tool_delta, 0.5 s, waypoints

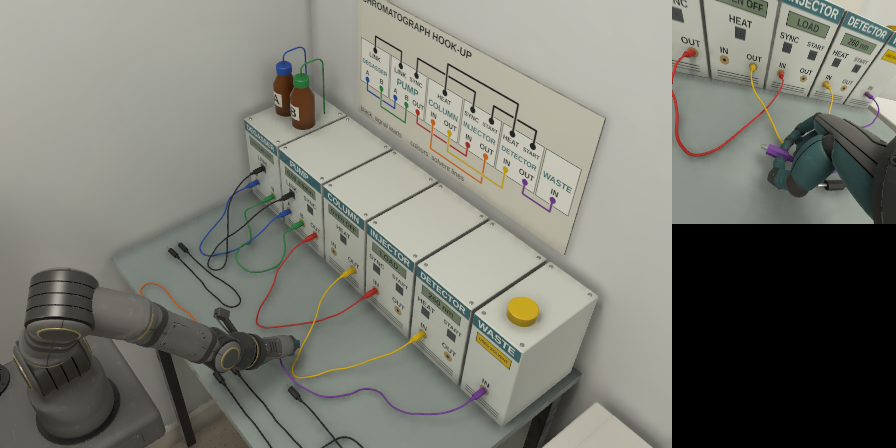R -129 1131 840, -8 88 46, 98 0 17, 3, tips 15 27 90, 16 49 91, 6 37 55. Base. Camera 1163, -1 68 73, 100 1 0

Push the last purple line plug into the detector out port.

R501501499500499500497t500503499i501497498m500500501 B500500500
